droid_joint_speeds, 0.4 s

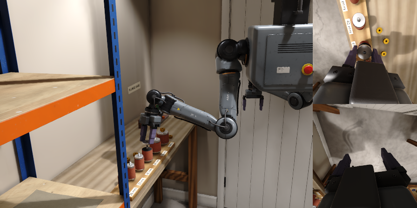R joints 30 -12 -31 74 22 -106 12, 535 8 105, 0 0 -100, 0 -100 0, 94. L joints -23 -3 80 122 20 -109 47, -52 621 130, -23 17 -96, 59 81 0, 45. Torso joints 538. Base. Camera -1302 432 668, 96 11 -27, 10 -99 -4

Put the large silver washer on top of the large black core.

[0.00, 0.00, 0.00, 0.00, 0.00, 0.00, 0.00, 0.00, 0.01, -0.02, -0.02, -0.04, 0.00, 0.06, 0.01, 0.62, 0.000, 0.000, 0.000, 0.000]
